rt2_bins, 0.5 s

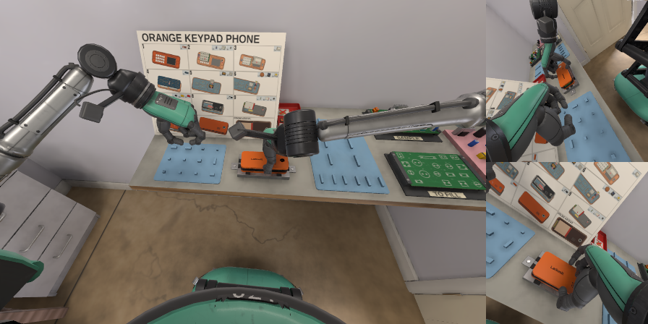R 438 -25 39, -4 12 -99, 100 3 -4, 32, tips 15 14 111, 15 79 112, 6 45 63, -10 43 56, -22 41 51. L 426 178 99, 1 0 -100, -8 100 0, 5, tips 18 -33 107, 18 -62 108, 6 -43 74, -10 -40 66, -21 -39 59. Base. Head 5 46. Camera 133 7 432, 59 6 -80, 8 -100 -1

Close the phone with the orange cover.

0 128 129 119 130 126 128 209 128 128 128 128 128 128 128 128 128 128 128 128 128 128 128 128 128 128 128 128 128 241 128 128 128 128 128 128 128 128 128 128 128 128 128 128 128 128 128 128 128 128
